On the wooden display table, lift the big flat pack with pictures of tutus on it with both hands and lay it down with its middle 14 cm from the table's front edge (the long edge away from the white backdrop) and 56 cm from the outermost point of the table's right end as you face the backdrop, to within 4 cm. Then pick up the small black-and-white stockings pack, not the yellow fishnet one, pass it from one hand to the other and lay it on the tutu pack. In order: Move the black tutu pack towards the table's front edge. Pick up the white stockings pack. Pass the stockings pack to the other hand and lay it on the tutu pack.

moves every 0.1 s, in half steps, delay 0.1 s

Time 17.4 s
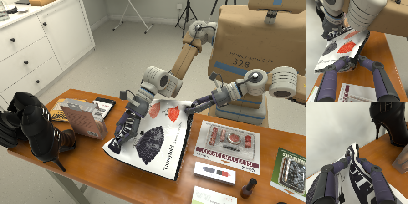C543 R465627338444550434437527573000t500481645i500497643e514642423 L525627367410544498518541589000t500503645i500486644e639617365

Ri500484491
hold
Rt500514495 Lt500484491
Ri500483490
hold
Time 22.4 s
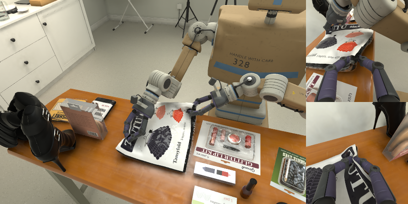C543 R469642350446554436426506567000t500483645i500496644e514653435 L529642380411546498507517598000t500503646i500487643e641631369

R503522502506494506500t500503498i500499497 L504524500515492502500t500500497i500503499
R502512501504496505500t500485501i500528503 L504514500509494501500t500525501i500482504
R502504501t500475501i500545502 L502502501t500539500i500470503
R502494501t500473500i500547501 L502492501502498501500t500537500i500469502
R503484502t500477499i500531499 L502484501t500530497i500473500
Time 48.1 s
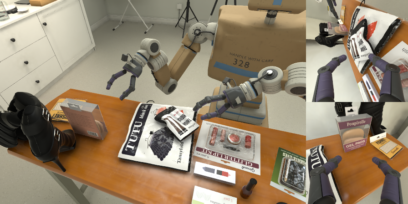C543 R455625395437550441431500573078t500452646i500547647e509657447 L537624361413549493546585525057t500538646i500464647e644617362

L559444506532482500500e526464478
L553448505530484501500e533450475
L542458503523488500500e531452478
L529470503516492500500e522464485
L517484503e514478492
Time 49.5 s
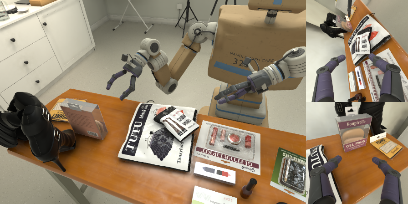C543 R455625395437550441431500573078t500452646i500547647e509657448 L550612362414550493539575553059t500538646i500462647e653606356

done
